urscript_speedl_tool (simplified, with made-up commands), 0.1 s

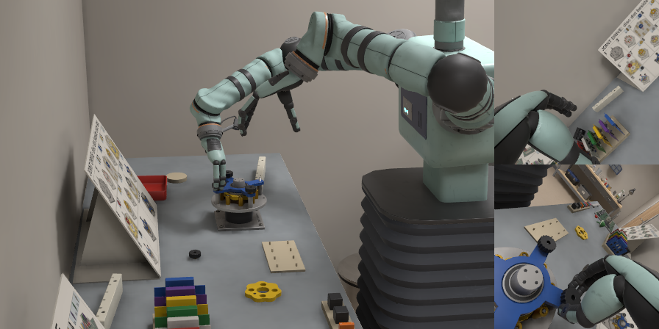R -70 744 1925, -1 100 1, 17 1 -98, 21, tips 14 22 104, 18 56 105, 4 56 105. L 44 455 1466, 0 100 0, 99 0 11, 81, tips 13 10 103, 18 -89 104, 3 -90 105. Base. Camera 859, 0 34 94, 100 0 0

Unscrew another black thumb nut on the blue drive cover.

right: speedl(in_tool([0.000, 0.000, 0.000, 0.04, 0.00, -1.98]), a=5)
right: rq_move(240)
right: set_thumb([0.023, 0.098, -0.048])
right: set_index([0.000, -0.061, -0.020])
right: set_middle([0.002, -0.028, -0.009])
left: speedl(in_tool([0.000, 0.000, 0.000, 0.00, 0.00, 0.00]), a=5)
left: rq_move(0)
left: set_thumb([0.000, 0.000, 0.000])
left: set_index([0.000, 0.000, 0.000])
left: set_middle([0.000, 0.000, 0.000])
set_base([0.000, 0.000, 0.00])
